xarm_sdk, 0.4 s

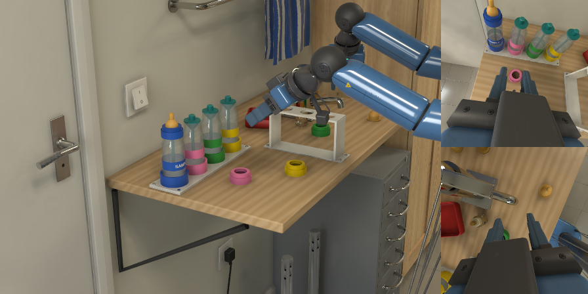R 354 -344 127, 6 -39 -92, -99 -13 0, 46. L 523 105 179, 72 -26 -64, -34 -94 0, 29. Base. Camera 260 1647 731, 20 -91 -37, -98 -21 -2
right.set_servo_cartesian([353.9, -344.3, 126.8, -179.7, -23.0, -82.4])
right.set_gripper_position(417)
left.set_servo_cartesian([523.4, 104.7, 178.7, -179.7, -50.1, -20.2])
left.set_gripper_position(263)
base.move(0.0, 0.0, 0.0)

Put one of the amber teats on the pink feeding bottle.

right.set_servo_cartesian([287.4, -397.2, 92.3, -180.0, -20.6, -117.3])
left.set_servo_cartesian([523.6, 104.7, 178.6, -179.7, -50.1, -20.2])
